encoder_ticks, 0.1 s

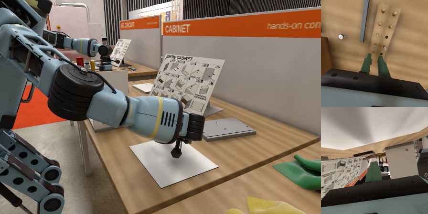R joints 64 59 -57 60 145 -84 68, 481 -373 825, 3 94 -35, -100 3 0, 0. L joints 93 62 -82 99 79 -81 37, 486 373 832, 0 0 -100, 0 -100 0, 20. Torso joints 425. Base. Camera 149 -986 1139, 45 83 -33, 88 -48 1
2781,2716,1397,2729,3703,1096,2826,0,3111,2756,1112,3176,2945,1131,2469,20,425,0,0,2048

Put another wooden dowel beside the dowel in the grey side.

2781,2716,1397,2729,3703,1096,2826,0,3109,2756,1112,3172,2941,1132,2467,20,425,0,0,2048
